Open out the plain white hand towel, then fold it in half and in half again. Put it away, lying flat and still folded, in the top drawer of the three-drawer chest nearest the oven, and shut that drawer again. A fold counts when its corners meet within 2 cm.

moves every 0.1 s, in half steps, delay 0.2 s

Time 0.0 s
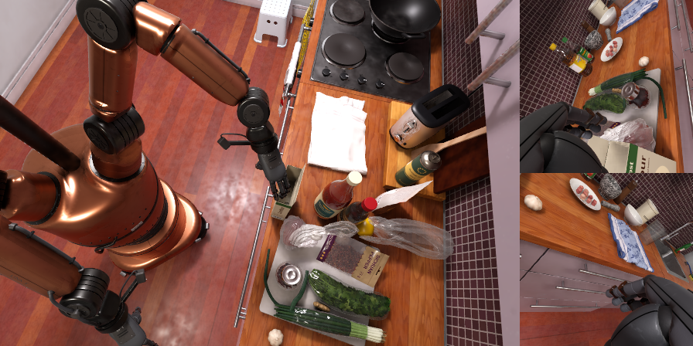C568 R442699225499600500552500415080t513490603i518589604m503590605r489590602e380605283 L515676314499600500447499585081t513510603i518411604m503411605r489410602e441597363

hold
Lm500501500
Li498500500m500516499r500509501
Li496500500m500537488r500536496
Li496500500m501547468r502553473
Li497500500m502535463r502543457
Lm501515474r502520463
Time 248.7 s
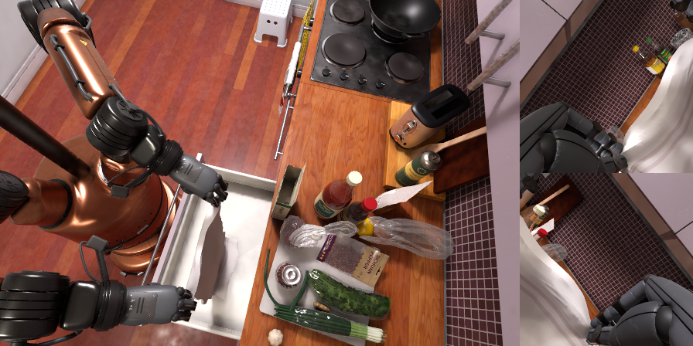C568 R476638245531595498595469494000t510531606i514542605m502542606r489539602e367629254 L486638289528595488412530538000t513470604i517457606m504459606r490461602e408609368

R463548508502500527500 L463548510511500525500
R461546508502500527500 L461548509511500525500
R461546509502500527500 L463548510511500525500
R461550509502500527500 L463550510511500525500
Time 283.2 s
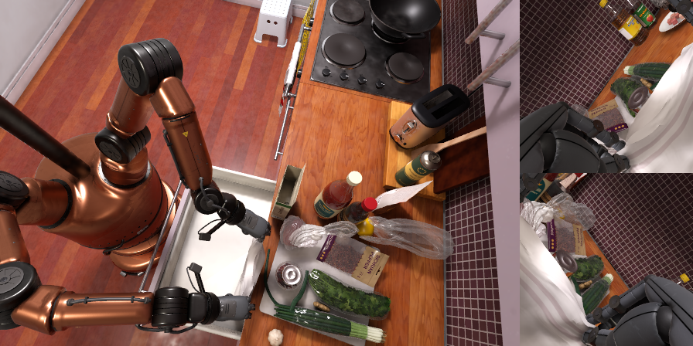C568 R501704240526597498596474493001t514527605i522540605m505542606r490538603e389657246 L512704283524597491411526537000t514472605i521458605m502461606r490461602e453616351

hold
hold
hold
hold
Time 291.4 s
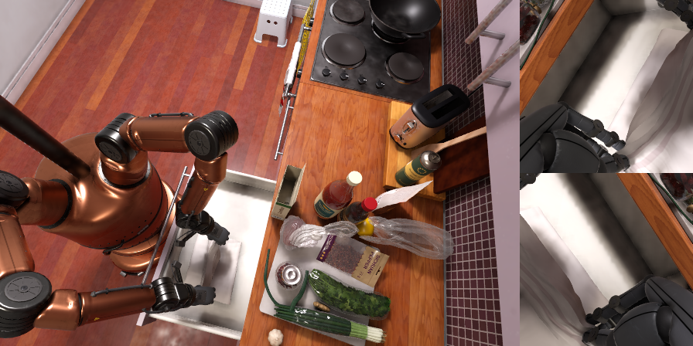C568 R470761245493600500599507492001t514528605i522540605m505542606r490538602e388665242 L479761289493600504408492538000t514471604i521458605m502462605r490461602e481646330

hold
hold
hold
hold
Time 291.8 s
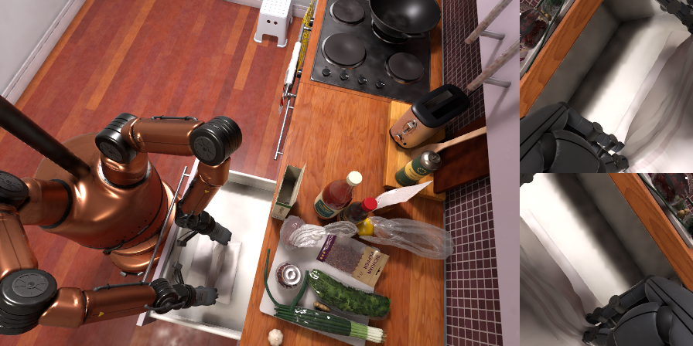C568 R472763245500600500600500492000t514528605i522540605m505542606r490538602e390665243 L481763289500600500408500538000t513471604i519458606m502462605r490461602e483650329

R509502496499498494500 L508504500499498494500
R518504494499496487500 L513506499496496489500
R520506492499496485500 L515508499495494487500
R520502492499498485500 L516508502495494487500
R520502492497498485500 L516508500495494487500
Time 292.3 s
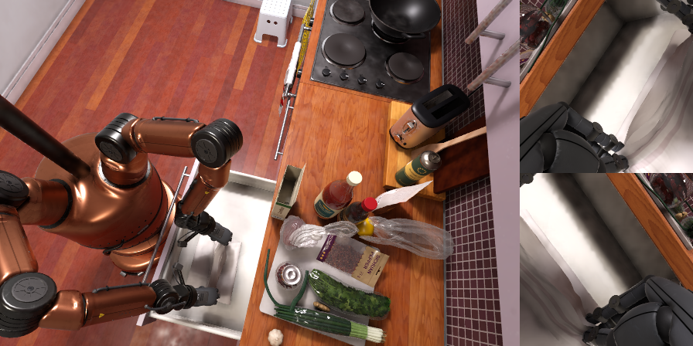C568 R474764245504600500600496494000t514528605i522540605m505543606r490538602e389669241 L482763288504600499407504537000t513471604i519458606m502462605r490461602e484652328

R520504492497498485500t501525490m499491495 L515506499494496488500
R514502493i494489495 L508504500498498491500
hold
Rt502525490m503492496
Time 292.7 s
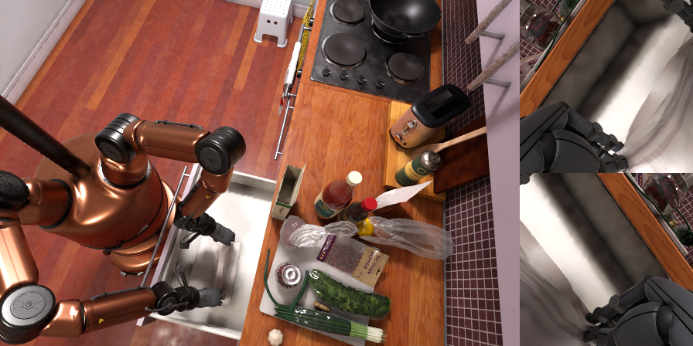C568 R479765244514599499599486496000t514529605i522540605m503542606r490538602e385679236 L486765288513599495407514533000t513471604i519458606m502462606r490461602e486658326

R499496496500500498500i497487494
Rt503525490
Ri498486494
hold
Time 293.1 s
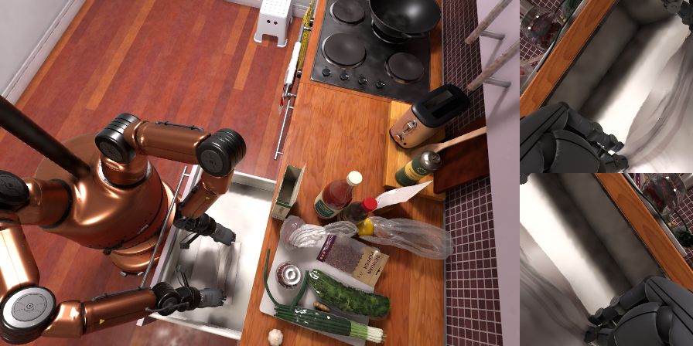C568 R479765244516599499599484496000t512529605i518542605m504542606r490538602e384681236 L486765288515599495407515533000t513471604i519458606m502462606r490461602e486659326

R501498496
R508500494499498496500 L501500502500498500500
R513500489498498491500
R515500487498498491500 L503500503499498498500
R513500487498498491500 L501500502
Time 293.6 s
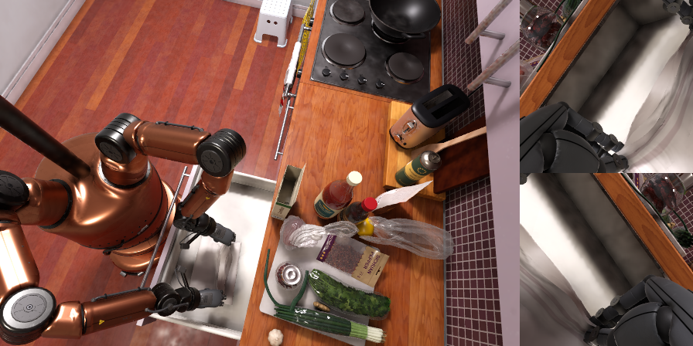C568 R480765244517599500598483497000t513529605i517542605m505542606r490538602e384682235 L486765288515599495407515533000t513471604i519458606m502462606r490461602e486659325

R507504489499500494500 L499504504500498498500
R498506491 L497508505i497515493
R494508492 L494510507
R493508494 L494510507
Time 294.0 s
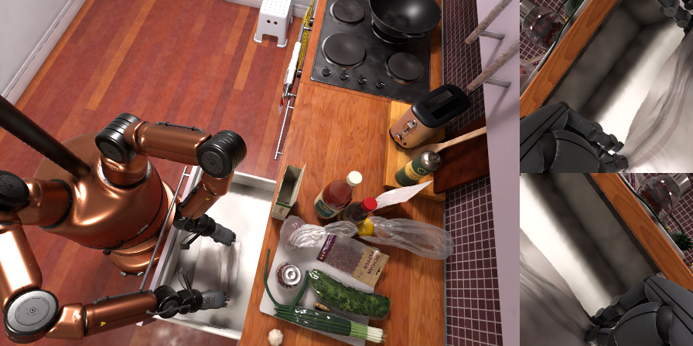C568 R483766243522598500597478498000t513529605i517542605m505542607r490538602e383687234 L486766287516599494407517531000t513471604i519458606m502462606r490461602e486660325

Lt501479492i496515493
R497498493
hold
hold
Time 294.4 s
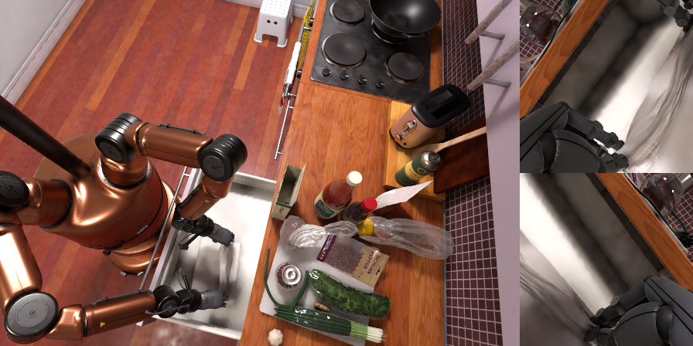C568 R482768243522597500597478498000t513529605i517542605m505542607r490538602e382689234 L485768288516599495407517531000t514470604i520457606m502462605r490461602e487662324

R497490497499500504500 L497494505501498502500i496516493
R494480499500500510500 L495488505503498505500
R491470502499500514500 L492484506504498509500
R490466506498500518500m499491495e545398547 L490482506504496509500
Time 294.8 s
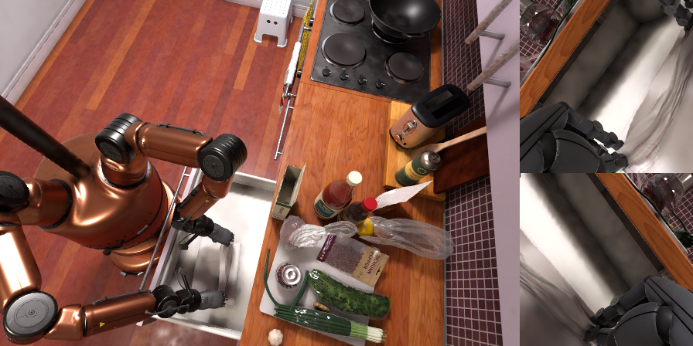C568 R481767243520598500598480498000t513529605i517542605m505542607r490538602e382688234 L484767288515599495406516531000t514469604i519456606m502461606r490461602e487662324

R490464506500500516500e555394566 L490482506504496509500
R494464507501500515500 L489484504502498509500
R494466507499500512500 L491486504502498509500
R497462503498500508500 L493488503503498507500
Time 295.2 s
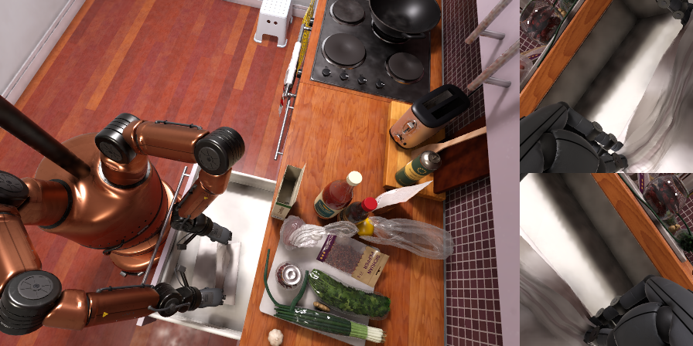C568 R479762244510600500600490498000t512529605i517542605m503542606r490538602e391669243 L482764289509600498405510529000t513470604i518457606m502462606r490461602e485656326

R500476502 L498492501
R507494497500500498500 L504498499499500496500i498516493
R511512496500498492500 L511504498497500493500
R512520494501498488500 L513506499498500491500
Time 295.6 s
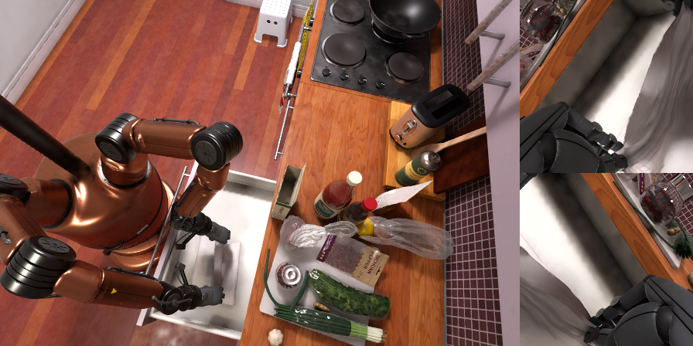C568 R478755245504600500600496498000t512529605i517542605m503542606r490538602e400656259 L481762289505600499404505528000t513470604i518457606m502462606r490461602e484653327

R510522494501498488500 L513506499498500491500
R510518490499498485500 L513508499498500491500
R513516489499498485500 L513508499497498493500
R513516489499500487500 L509508498497500493500
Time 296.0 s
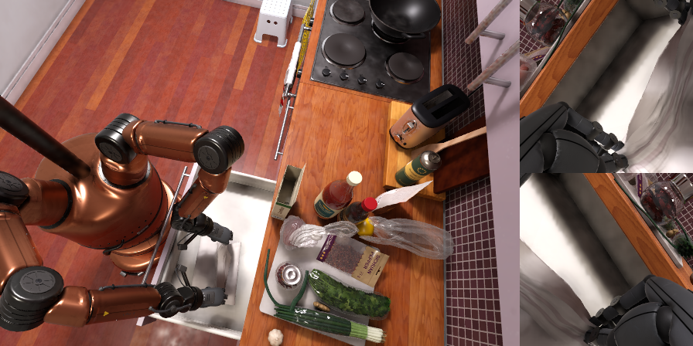C568 R481760245511599500599489500000t512529605i517542605m503542606r490538602e392667245 L484763288512599497405512528000t513470605i519457606m502462606r490461602e485656326

R510518492498500489500 L506508501
R508520494500500490500 L506508501499500496500
R503518495500500492500 L502510500
R499514496 L497512503
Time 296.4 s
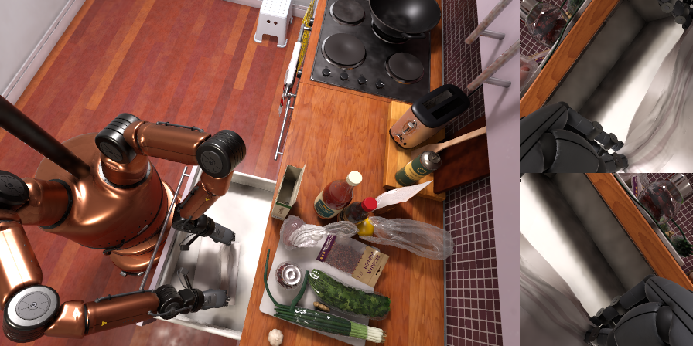C568 R483764244520598500598480501000t512529605i517542605m503542606r490538602e386682236 L486765288516599495405516528000t513470604i519457606m502461606r490461602e486659325

R497510497 L495510505
R496508499 L495508505
R497504497 L497506503
hold
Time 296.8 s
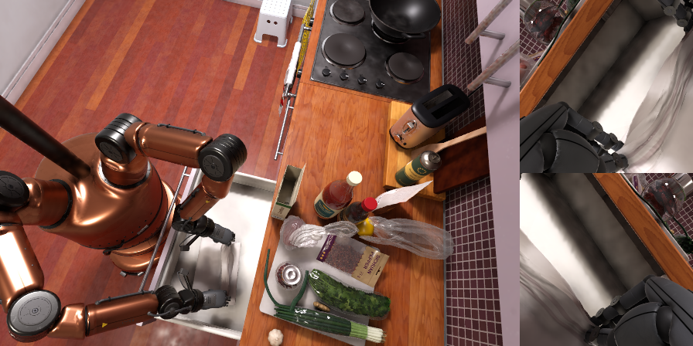C568 R483767244523597500597477501000t512529605i517542605m503542606r490538602e383689235 L486767288517598495406517528000t513470604i519457606m502461606r490461602e487662324

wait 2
Rt502518494i500492497m501497498r499505501 Lt501486494i498510496m501501498r499495501
Rt501500498i501510501m500512500r499517501 Lt500502499i499493500m501486501r499483501
Rt500485499i501522500m500525500r499524501 Lt499517500i499481500m500476500r499475501
Rt500481499i500523500m501520499r500520499 Lt499521501i499479500m500478500r500476500
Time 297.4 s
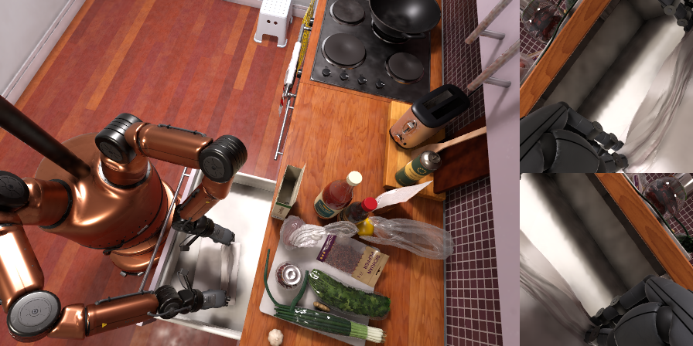C568 R483768244523597500597477501001t512529605i517543606m503542607r489539603e383690234 L485768288517598495406517528000t513470604i519456606m502461606r489460603e487663323

Rt500482500i500519498m501515498r501511499 Li499481498m501486499r501487499
Rt500492500i500509499m501506499r501508499 Lt500508500i499491499m501491499r501494498
Ri500503499
Rm500501500
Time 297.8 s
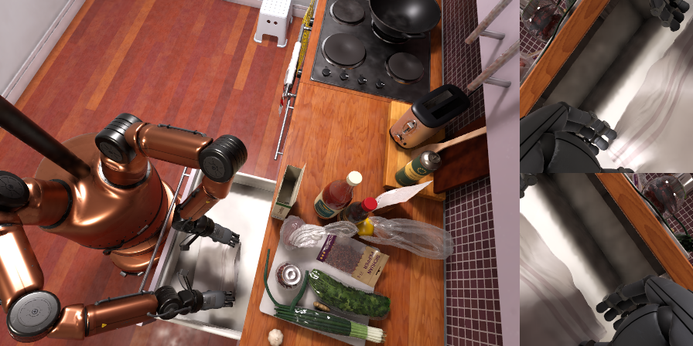C568 R483768243523597500597477501039t513513604i518565606m503565605r489563603e383689234 L485768288517598495405517528038t513487605i518435606m502437606r489434603e487663324

Lr500499500
hold
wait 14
R500490500501500504500 L500488500501500502500
R502478500500502508500 L502476500503500507500
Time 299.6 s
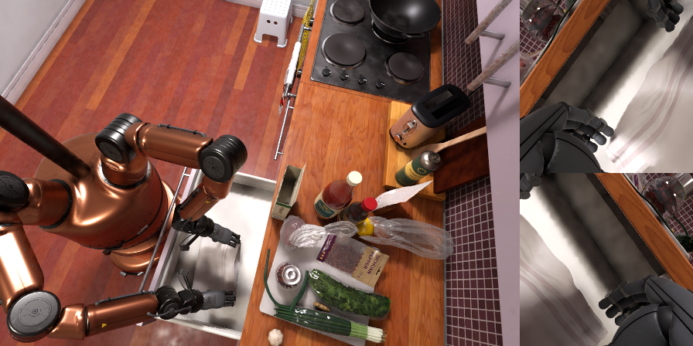C568 R483768243523597500597477501044t513511605i518568605m504568605r489568602e383689234 L485768288517599495405517528045t513490605i517432605m503432605r489432602e487663324

R502470500500502510500 L502470500502502509500
R502470500500502510500 L503468503502502509500
R502472499500502510500 L503470503502502509500
R500480502500502510500 L502474500502502509500
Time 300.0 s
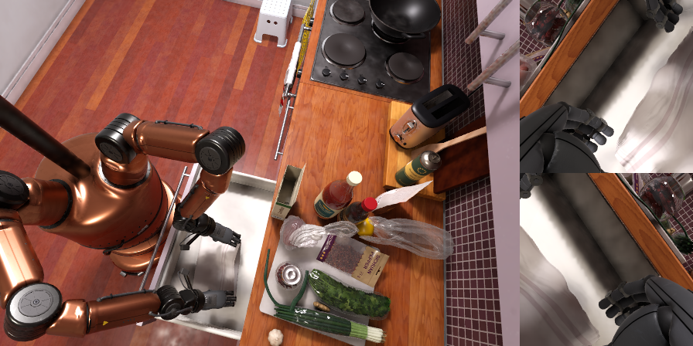C568 R483763243517599500599483500044t513511605i518568605m504568605r489568602e387680237 L486763288512599497405512529045t513490605i517432605m503432605r489432602e485657326

R502478500500502508500e557428583 L502480500503500507500
R502484499501502504500e537454560 L502488500
R500492498e513486522
Re501498502
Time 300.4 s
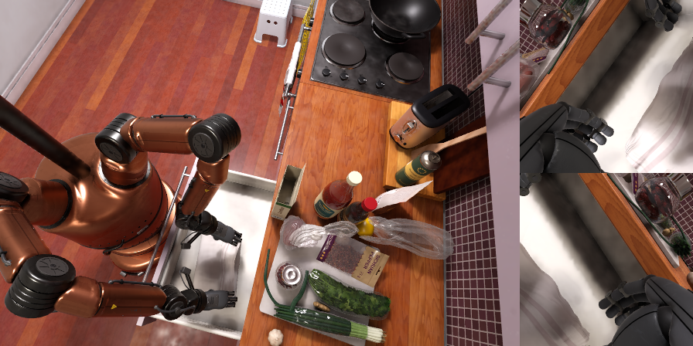C568 R483759243511599500599489499044t513511605i518568605m504568605r489568602e398665251 L486758289507600498405507529045t513490605i517432605m503432605r489432602e483649330

Re500500500
Re500500500
Re498500500
Re500500500
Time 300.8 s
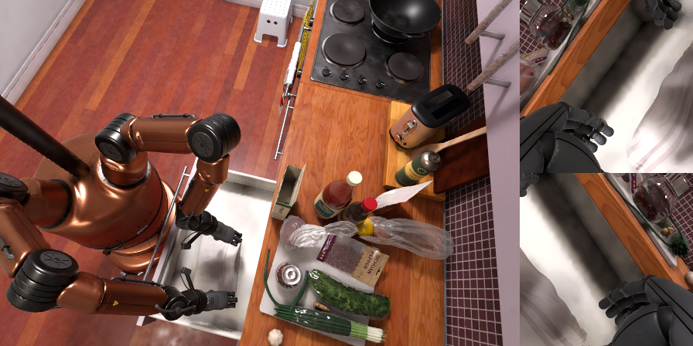C568 R484758242511599500599489498044t513511605i518568605m504568605r489568602e399663253 L486758288506600498405507529045t513490605i517432605m503432605r489432602e482648330

Re500500500
hold
Lt500501500i500499500m500502500
Lt500506501i499493501m500513494r500507498
Lt500514500i497485500m501526480r501523488
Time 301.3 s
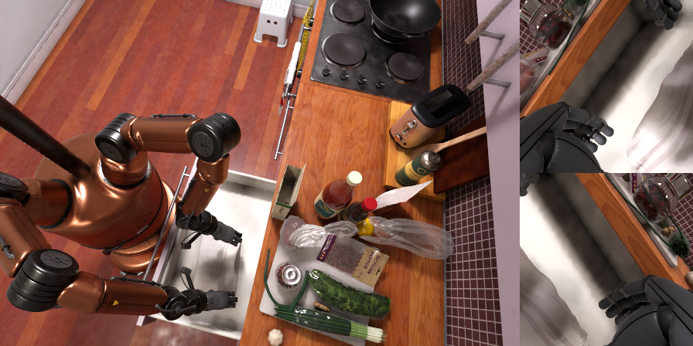C568 R484758242510599500599490498044t513511605i518568605m504568605r489568602e399663254 L486758289506600498405507529045t513490605i517432605m503432605r489432602e482648330

Lt500518499i496482499m502527465r502533467
Lt500515498i497487498m502516468r502525462
Lm501506479r501511471
Lm500501492
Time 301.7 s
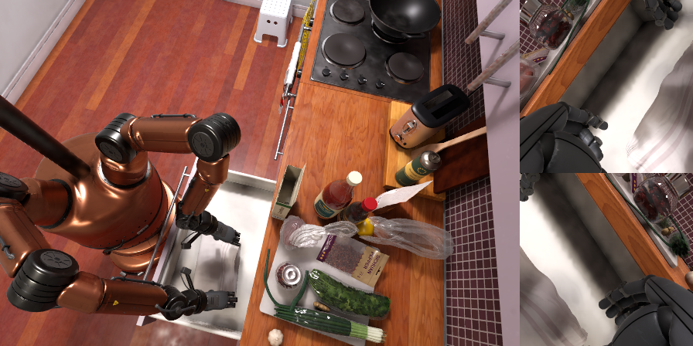C568 R484758242510599500599490498044t513511605i518568605m504568605r489568602e399663254 L486758289506600498405507529052t513502605i515418606m504458584r490456588e482648330

Lm500501496r500501494
Lt500498501i499503501r500499496
L501500504495500503500t500496501i499505501m500500499
L504500509486500507500t500495501
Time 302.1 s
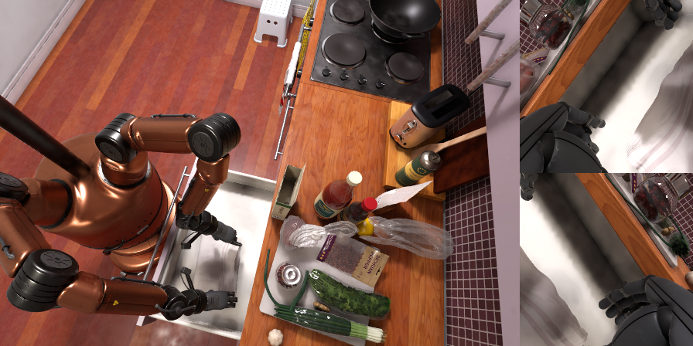C568 R484758242510599500599490498044t513511605i518568605m504568605r489568602e399663254 L486758288506600498405507529060t512511603i513413604m505463563r491467558e482648330

L509502514479500510500t500495501i500505500e514506555
L510504517473500512500i500504500e519514576
L510502517472500514500i500504500e515518579
L507502514479500512500i500504500e512520573
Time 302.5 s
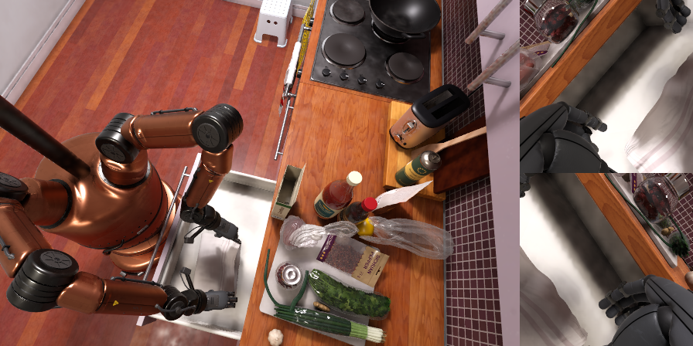C568 R483758242511599500599489498044t513511605i518568605m504568605r489568602e399663253 L487758290501599487404505529051t513505604i512420605m505463563r491466556e484649337

L500508510483502510500t500499500i500504500e519552595
L502506511483500510500t500498500i500504500e517590639
L509502514479498510500i500504500e500622670
L514502518475498511500t500498500i500504500e474632666
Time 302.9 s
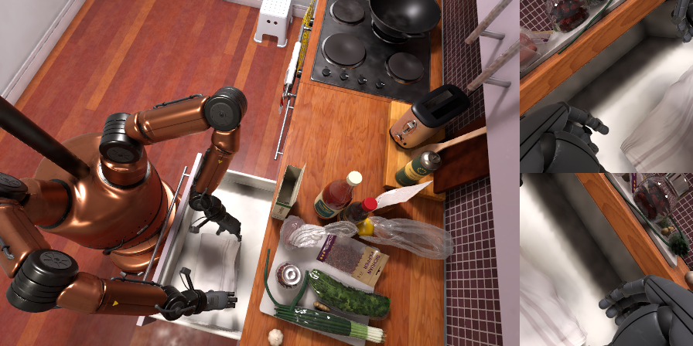C568 R483758242511599500599489498044t513511605i518568605m504568605r489568602e399663253 L488760292492596472404500529046t513503605i513424605m505463563r491466556e488655355

L515502516473500512500t500497500i500504500e452624645
L513506515470500514500i500504500e439610615
L511510515473498512500t500498500i500504500e443584585
L509512514477498509500t500498500i500505500e449568560
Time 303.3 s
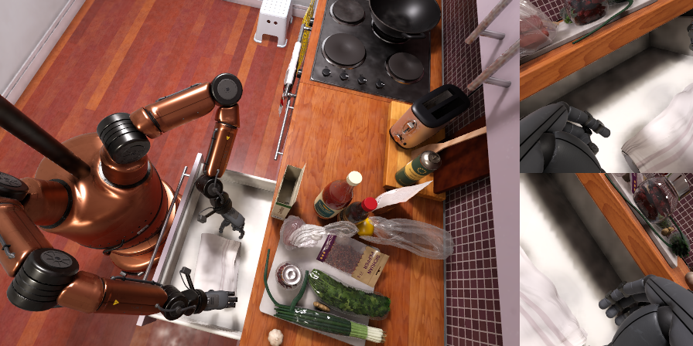C568 R483758242510599500599490498044t513511605i518568605m504568605r489568602e399663254 L490760295484587454404497528041t513500605i513429605m505463563r491466556e484681389

L506514510482500506500i500505500e461554536
L504518507486500507500t500498500i500505500e469542528
L503520505488500506500i500505500e474542516
L503520505489500504500t500498500i500505500e474540516
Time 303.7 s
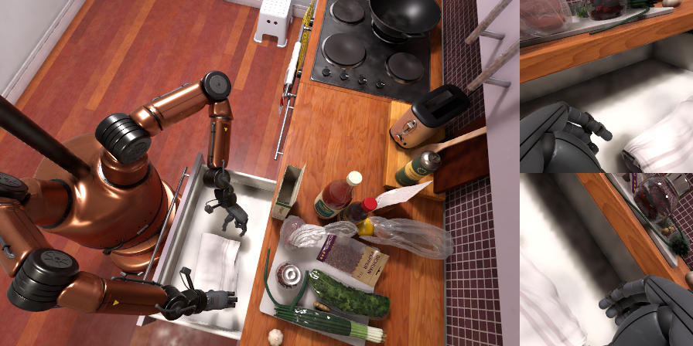C568 R483758242510599500599490498044t513511605i518568605m504568605r489568602e399663254 L492762297479579442404495528036t513498605i513434605m505463563r491466556e473697403

L503518505489500504500i500506500e477534511
L503518505491500504500i500506500e477532511
L501518502491502504500t500498500i500506500e480530508
L501514502493500504500i500506500e482526506
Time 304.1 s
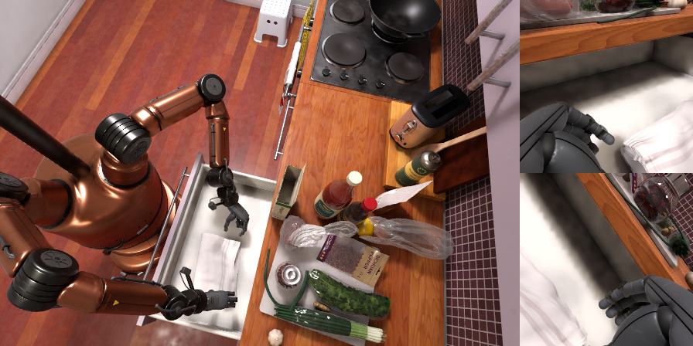C568 R484758242510599500599489498044t513511605i518568605m504568605r489568602e399663254 L493766297476572435404494529030t513495605i513441606m505463563r491466556e467705406

L501508502496500501500i500506500
L500502500498500500500t500497500i501506500
Li501506500
Li501506500
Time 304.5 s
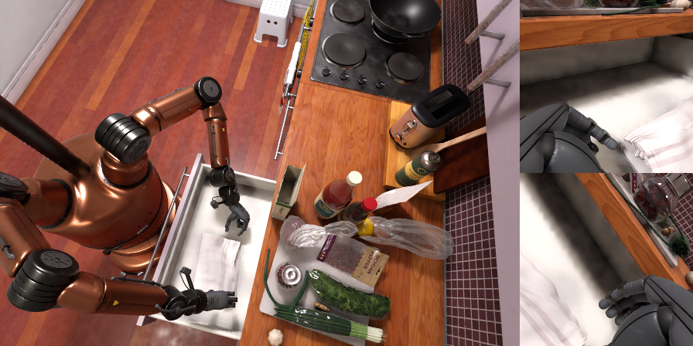C568 R484758242510599500599490498044t513511605i518568605m504568605r489568602e399663254 L493769298475568431405494529025t513494605i513448606m505463563r491466556e464711408

Lt500496499i501506499
Lt500496499i501505499
Lt500493499i500503499
Lt500493500
